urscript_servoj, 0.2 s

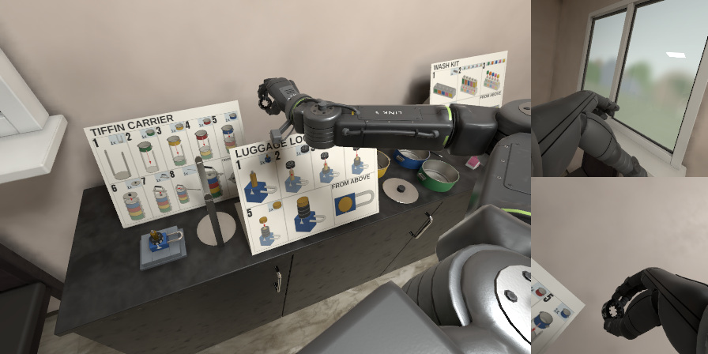R joints 96 79 -105 122 -6 -46 98, 583 -334 331, 74 -5 -67, 67 -4 74, 25, tips 13 20 105, 20 58 105, 5 58 105, -9 36 47, -18 35 43. L joints 74 114 -12 130 90 -65 98, 338 359 638, 80 -39 -46, -57 -75 -34, 81, tips 13 10 103, 18 -89 104, 3 -89 105, -11 -90 102, -24 -88 86. Torso joints 789. Base. Head -32 46. Camera 119 -42 634, 59 -37 -72, -53 -85 0
servoj([1.6710, 1.3838, -1.8379, 2.1209, -0.1027, -0.8020, 1.7024]) # right
rq_move(175) # right
set_thumb([0.013, 0.020, 0.105]) # right
set_index([0.020, 0.058, 0.105]) # right
set_middle([0.005, 0.058, 0.105]) # right
set_ring([-0.009, 0.036, 0.047]) # right
set_little([-0.018, 0.035, 0.043]) # right
servoj([1.2834, 1.9963, -0.2167, 2.2758, 1.5763, -1.1284, 1.7120]) # left
rq_move(0) # left
set_thumb([0.013, 0.010, 0.103]) # left
set_index([0.018, -0.089, 0.104]) # left
set_middle([0.003, -0.089, 0.105]) # left
set_ring([-0.011, -0.090, 0.102]) # left
set_little([-0.024, -0.088, 0.086]) # left
set_torso([0.789])
set_base([0.000, 0.000, 0.0000])
set_head([-0.5575, 0.8043])

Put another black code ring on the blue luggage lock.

servoj([1.6710, 1.3843, -1.8380, 2.1202, -0.1027, -0.8010, 1.7026]) # right
rq_move(221) # right
set_thumb([0.014, 0.032, 0.102]) # right
set_index([0.019, 0.051, 0.104]) # right
set_middle([0.005, 0.053, 0.103]) # right
set_little([-0.018, 0.036, 0.043]) # right
servoj([1.2813, 1.9959, -0.2141, 2.2764, 1.5760, -1.1288, 1.7134]) # left
set_base([0.007, 0.062, -0.0315])
set_head([-0.5563, 0.8038])
